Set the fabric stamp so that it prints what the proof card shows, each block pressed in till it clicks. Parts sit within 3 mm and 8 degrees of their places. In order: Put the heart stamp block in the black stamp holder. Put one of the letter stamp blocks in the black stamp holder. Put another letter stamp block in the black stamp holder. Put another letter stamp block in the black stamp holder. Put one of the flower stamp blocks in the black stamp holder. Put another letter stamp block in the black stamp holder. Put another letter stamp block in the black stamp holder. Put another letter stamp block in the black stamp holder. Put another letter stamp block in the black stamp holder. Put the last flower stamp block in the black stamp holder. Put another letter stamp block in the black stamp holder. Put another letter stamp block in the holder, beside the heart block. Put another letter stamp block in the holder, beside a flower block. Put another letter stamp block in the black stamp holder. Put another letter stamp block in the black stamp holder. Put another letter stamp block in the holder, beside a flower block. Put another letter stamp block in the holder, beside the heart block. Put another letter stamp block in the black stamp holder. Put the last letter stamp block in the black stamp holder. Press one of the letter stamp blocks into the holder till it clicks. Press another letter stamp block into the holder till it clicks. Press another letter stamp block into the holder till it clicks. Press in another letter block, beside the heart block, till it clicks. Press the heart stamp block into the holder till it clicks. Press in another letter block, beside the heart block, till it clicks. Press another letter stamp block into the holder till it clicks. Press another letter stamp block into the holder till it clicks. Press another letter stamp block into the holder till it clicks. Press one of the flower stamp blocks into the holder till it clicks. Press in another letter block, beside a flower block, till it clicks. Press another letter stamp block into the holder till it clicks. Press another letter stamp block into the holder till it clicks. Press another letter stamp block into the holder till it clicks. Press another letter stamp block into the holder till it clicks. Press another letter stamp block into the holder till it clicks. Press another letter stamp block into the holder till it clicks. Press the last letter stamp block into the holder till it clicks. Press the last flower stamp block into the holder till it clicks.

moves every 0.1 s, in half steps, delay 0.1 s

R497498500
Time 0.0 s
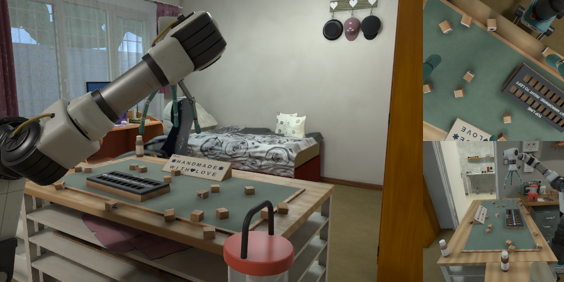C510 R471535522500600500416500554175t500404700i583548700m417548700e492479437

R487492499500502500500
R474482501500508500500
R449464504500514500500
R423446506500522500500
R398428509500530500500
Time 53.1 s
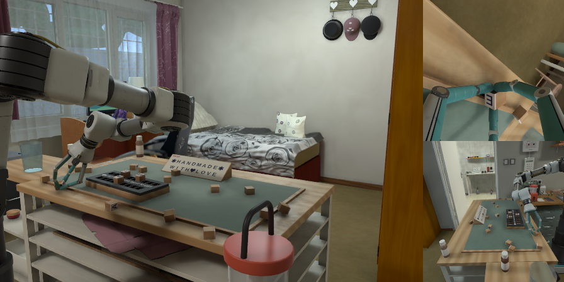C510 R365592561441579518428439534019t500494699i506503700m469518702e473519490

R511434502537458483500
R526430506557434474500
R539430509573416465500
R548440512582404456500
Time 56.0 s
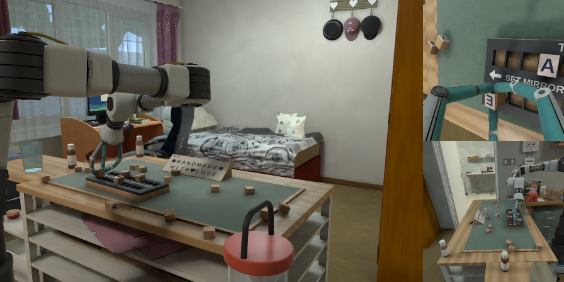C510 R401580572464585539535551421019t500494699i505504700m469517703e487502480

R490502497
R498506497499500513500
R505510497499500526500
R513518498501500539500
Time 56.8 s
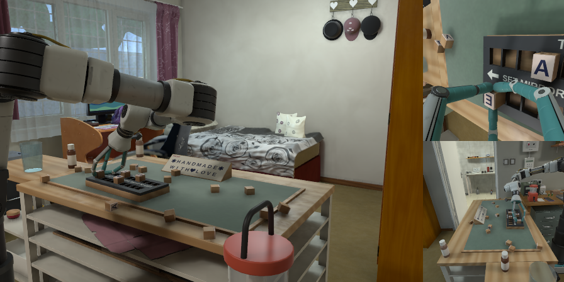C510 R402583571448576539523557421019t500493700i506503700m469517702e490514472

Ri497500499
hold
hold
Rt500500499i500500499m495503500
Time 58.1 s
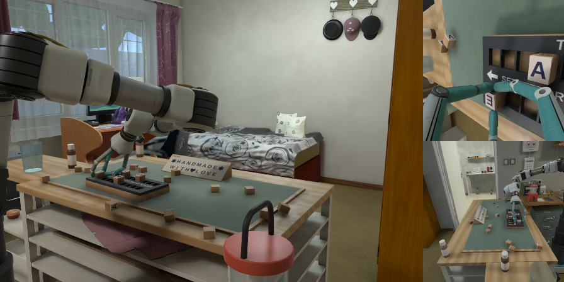C510 R402583572445573540521558422026t500493700i506504700m461522701e491517470

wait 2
R498484501m501500499
R503468500
R516452488493502497500
R531446468485506496500
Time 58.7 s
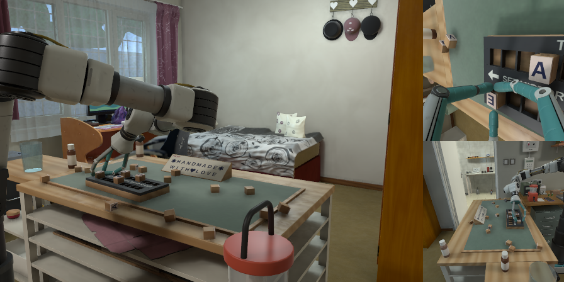C510 R402582572445573540521558422026t500493700i506504700m462522699e491516470

R557450442475510493500
R577460418466516490500
R592470405457520484500
R596478397447524481500
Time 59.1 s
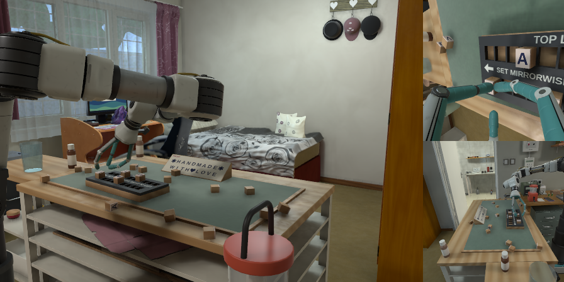C510 R410575565449579534519549415026t500493700i506504700m462522699e495508466

R598484396442528478500e523422466
R597488399440532474500
R595490400439536470500
R594492401440536467500
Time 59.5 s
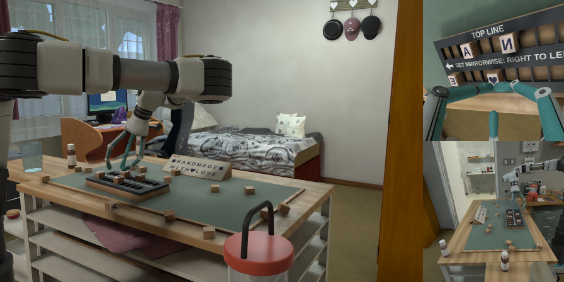C510 R426573548461591517510522403026t500493700i506504700m462522699e499497460

R592494402440538464500
R592498405442538460500
R592502405443538458500
R593506404446538455500e493460510
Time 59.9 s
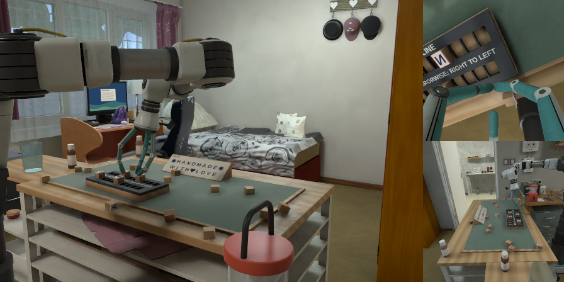C510 R443573531479598493491491401026t500493700i506504700m462522699e500488459

R595508400450538454500
R597512399453536452500
R598514396459532453500
R597518399463528455500
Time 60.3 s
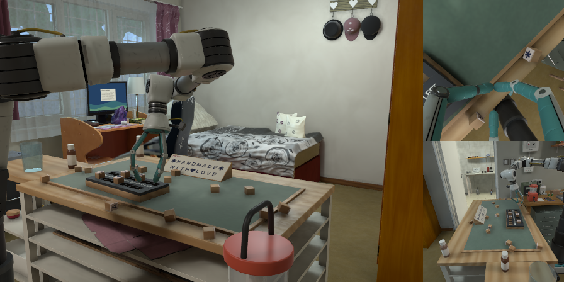C510 R459574514498595469466470411026t500493700i506504700m462522699e499483460

R587522406470524462500
R578524417476518470500
R561524434484512477500
R544520451490508485500e507504483
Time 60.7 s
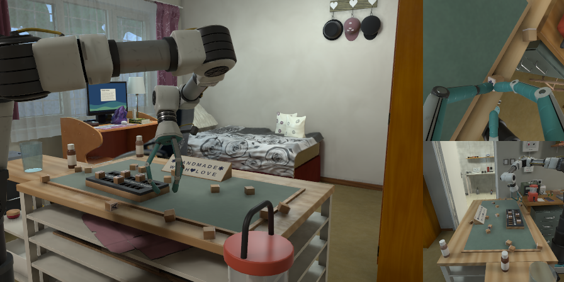C510 R475577499512587452447465423026t500493700i506504700m462522699e500482457

R523512471
R510506486497502495500
R501500494
hold
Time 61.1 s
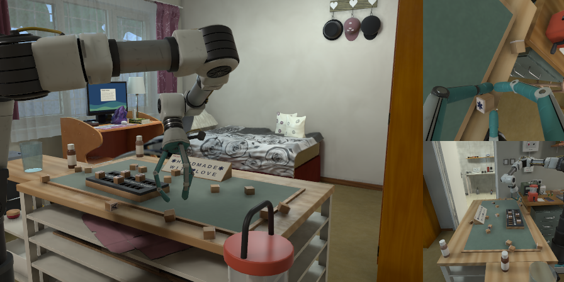C510 R481580492516584448442465426026t500493700i506504700m462522699e501482455

hold
R487508499
R477518499
R467530499
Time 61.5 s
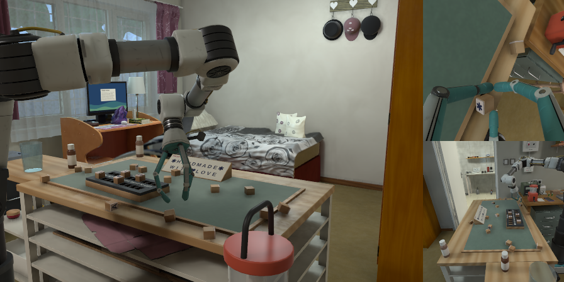C510 R481580492516583447442465426026t500493700i506504700m462522699e501482456

R467538499
R473540500
R482540498
R487534499
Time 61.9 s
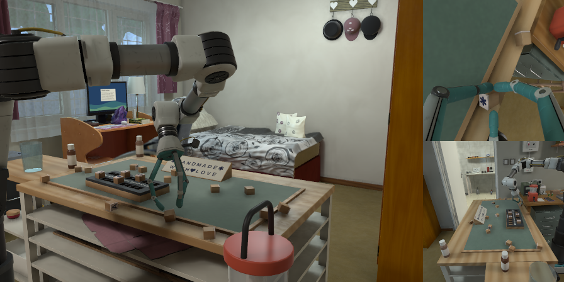C510 R477586492517583447442465426026t500493700i506504700m462522699e500486458

R492530499
hold
R494510499
hold
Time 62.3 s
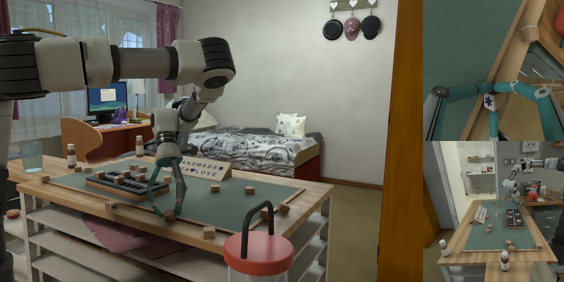C510 R476591492516583447442465426026t500493700i506504700m462522699e499488460

hold
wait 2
Rm503498501
Rm502499501
Rm502499501
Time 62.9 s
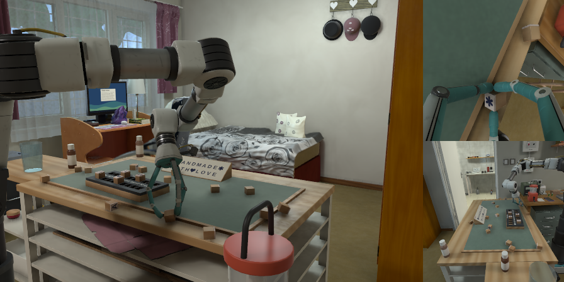C510 R476591492516583447442465426025t500493700i506504700m463522700e499489460

Rm502499501
hold
Rm502499501
Rm502498501
Rm503498501
Rm503498500
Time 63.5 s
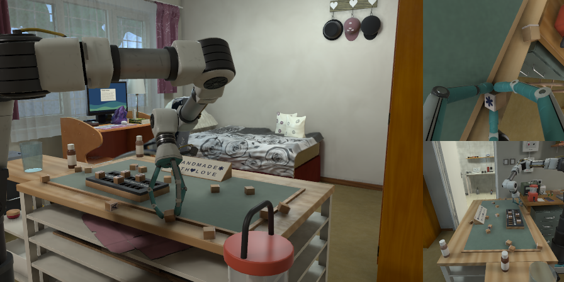C510 R476591492516583447442465426022t500493700i506504700m466519702e499489460

Rm504498500
Rm504498500
Rm504498500
Rt500501499i498499499m504497500
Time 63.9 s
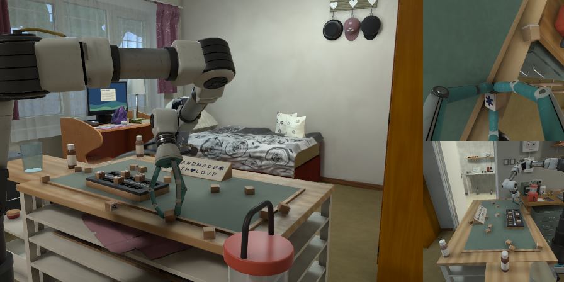C510 R476591492516583447442465426020t500493700i506504700m469518702e499489460

hold
R497494500
R497480500t500502499i497499499
R495464503503498500500i497500499
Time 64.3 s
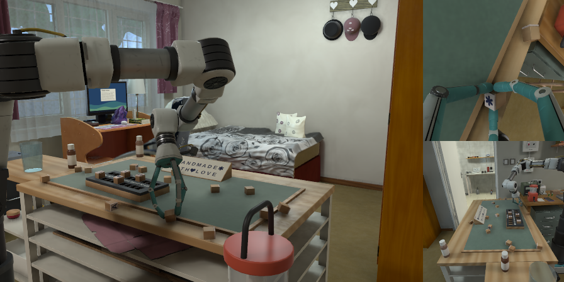C510 R476591492516583447442465426020t500493699i506503700m469517702e499489460

R484444519506494505500t500503500m504498499
R468434540510490510500
R447430570516486518500e492470513
R429436593520480525500e487474524
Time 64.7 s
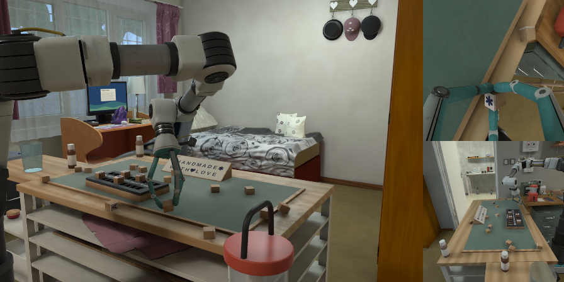C510 R473583495515586451446466423019t500494700i506504700m469518702e500486459

R420446609527474530500e485480528
R415456615532470534500
R412464617538466536500
R410470618544462537500
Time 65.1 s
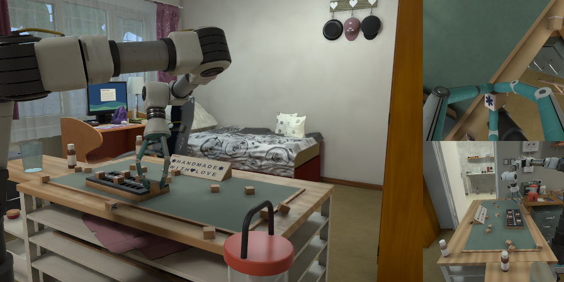C510 R461576513507593464462469413019t500494700i506504700m469518702e497482464

R413474619547458535500
R413478619549456534500
R413482619552456532500
R411486620554456530500e499534508
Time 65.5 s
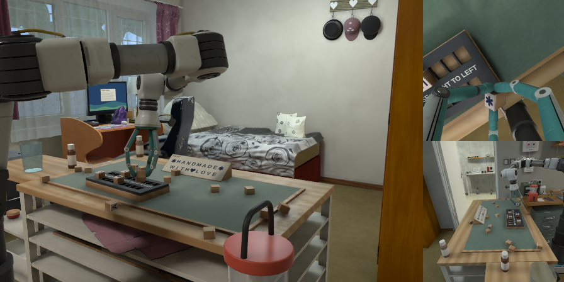C510 R446573533493599488488487402019t500494700i506504700m469518702e496484466

R410490618556456526500e499538508
R410492618556456524500
R411496620557460521500
R411498620554462518500
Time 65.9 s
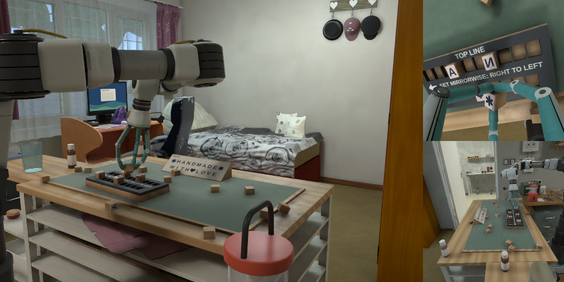C510 R432572553479597513511515402019t500494700i506504700m469518702e495489469

R410500621552466514500e477550536
R411502620549470509500
R416506612542476507500
R425510601533482506500
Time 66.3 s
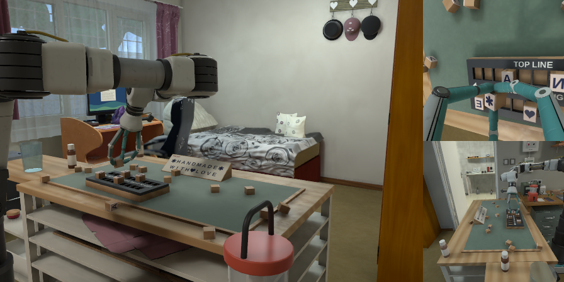C510 R417571573467589533527542413019t500494700i506504700m469518702e491496475

R443516575522488504500
R462520550514492502500
R479516525
hold
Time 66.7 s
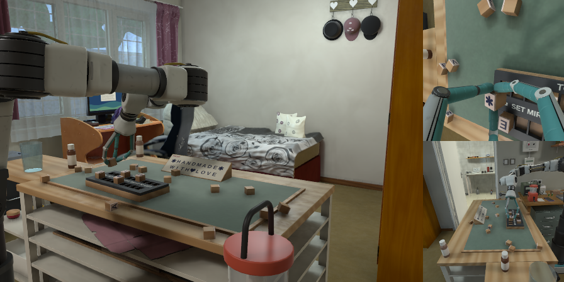C510 R408574585463584540531552421019t500494700i506504700m469518702e485502482

R495502503503500500500
hold
hold
hold
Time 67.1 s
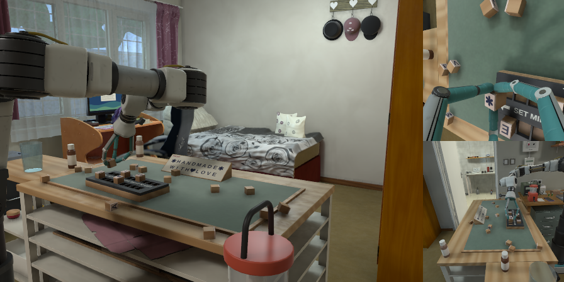C510 R408575586462583541532554422019t500494700i506504700m469518702e484504483

R496508498500496500500
R497518500500494500500
R497526500500494500500
R498528501
R497522500500498500500
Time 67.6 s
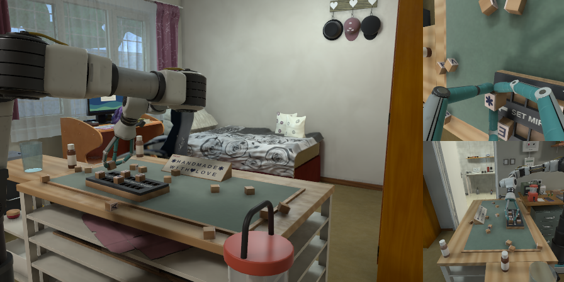C510 R408577586461583540533554422019t500494700i506504700m469518702e484506483

R496516501
R493510500
R491506501
R490504500
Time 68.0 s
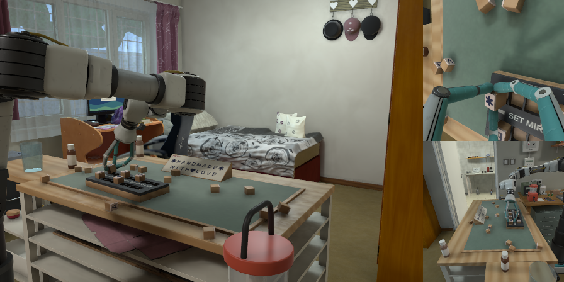C510 R408580587460583540534554423019t500494700i506504700m469518702e484508483

R492502496
R498506497499500513500
R505510497499500526500
R512518496501500539500
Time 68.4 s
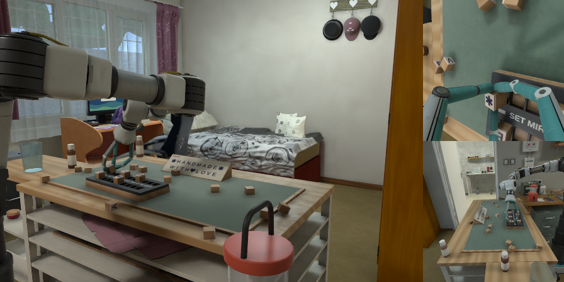C510 R407581586458582540533554423019t500494700i506503699m470518702e483508483

R515522497503500542500
R512518496504500534500t500500499
Rt500499499
hold
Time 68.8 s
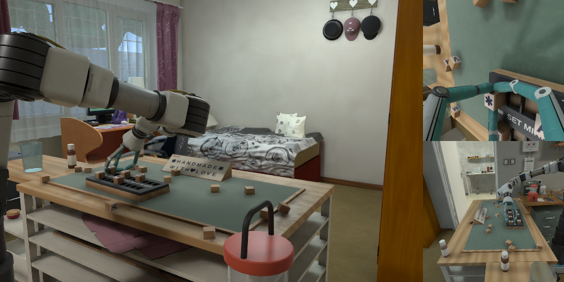C510 R408583586443572540521560423019t500493700i506503699m470517702e485521476

Ri498500500
Rt500501500m504499499
Rt500502501
Ri500501500m495503500
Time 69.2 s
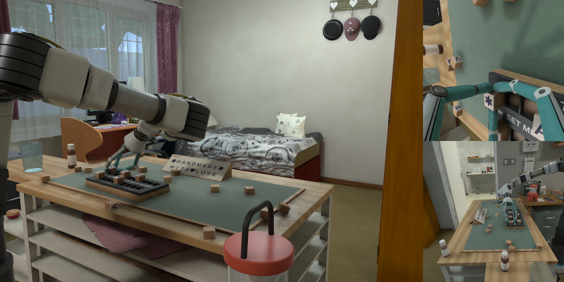C510 R408583586441570541520561423019t500493699i506503700m470517702e485523475

Rt500502500m494503501
Ri499501500m494502501
Rm496502500
Ri499500500m498501499
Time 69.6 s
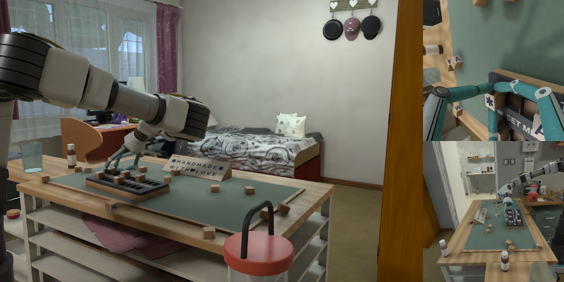C510 R408583586441570541520561423023t500494700i506504700m464520703e485524475

R497498500t500500499i498499499m498502499
Ri498498499m499501499
hold
hold
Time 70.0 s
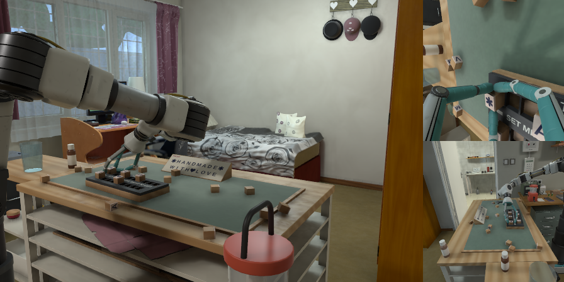C510 R409583586441570541520561423025t500493699i506503699m462522701e485524475

Ri499500500m499501499
Ri499500500
Ri499500500m499501499
Ri500499500m500500499
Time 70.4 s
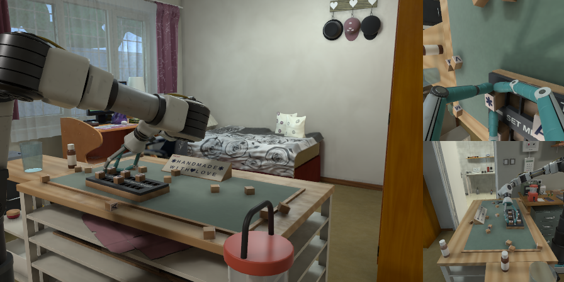C510 R408583586441570541520561423026t500493699i506503700m461522700e485524475

Ri500499500
Ri499500500
hold
R497496500
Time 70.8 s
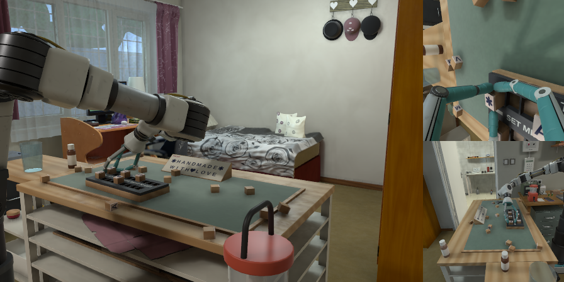C510 R409583586441570541520561423026t500493699i506503700m461522700e485524475

R498482501
R503466500499500498500
R523452488497500495500i500499500
R548448471493500490500
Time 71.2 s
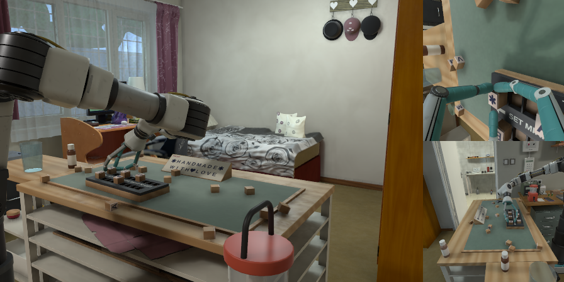C510 R409581586442570541520561423026t500493699i506504700m461522700e485523475

R579454449490500483500
R602462429486498478500e550432449
R617472419483498470500
R624478416480498465500
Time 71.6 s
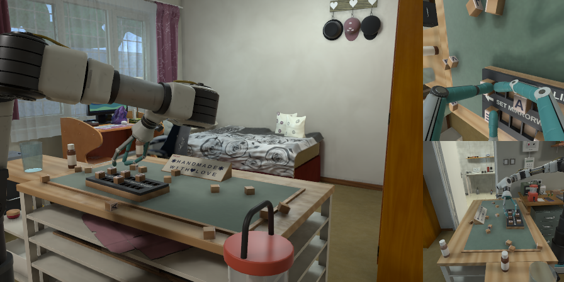C510 R422575579448577537525555420026t500493699i506503700m461522700e491514470

R625484413478498462500
R624486416474498460500
R624488416471496457500
R623488417472496454500
